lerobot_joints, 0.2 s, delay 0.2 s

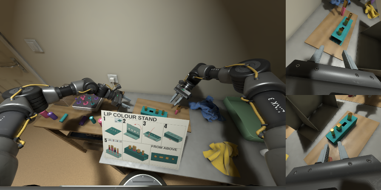R joints 94 24 -132 58 -45 70 -166, 570 -216 934, -42 60 -68, 82 57 1, 29. L joints 76 36 -96 84 -36 23 -126, 580 102 911, 2 -77 -64, -100 -3 0, 60. Torso joints 764. Base. Camera 131 1 1461, 70 0 -72, 0 -100 0
{"right_j1.pos": 93.8, "right_j2.pos": 23.6, "right_j3.pos": -131.8, "right_j4.pos": 57.7, "right_j5.pos": -44.7, "right_j6.pos": 69.8, "right_j7.pos": -166.2, "right_grip.pos": 26, "left_j1.pos": 76.2, "left_j2.pos": 35.8, "left_j3.pos": -95.9, "left_j4.pos": 84.4, "left_j5.pos": -35.7, "left_j6.pos": 22.5, "left_j7.pos": -125.6, "left_grip.pos": 54, "t1.pos": 764.0, "forward.pos": 0.0, "left.pos": 0.0, "turn_left.pos": 0.0}

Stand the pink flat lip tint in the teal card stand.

{"right_j1.pos": 96.6, "right_j2.pos": 24.1, "right_j3.pos": -141.6, "right_j4.pos": 56.2, "right_j5.pos": -42.3, "right_j6.pos": 73.4, "right_j7.pos": -171.1, "right_grip.pos": 26, "left_j1.pos": 76.2, "left_j2.pos": 35.8, "left_j3.pos": -95.9, "left_j4.pos": 84.4, "left_j5.pos": -35.7, "left_j6.pos": 22.5, "left_j7.pos": -125.6, "left_grip.pos": 54, "t1.pos": 764.0, "forward.pos": 0.0, "left.pos": 0.0, "turn_left.pos": 0.0}
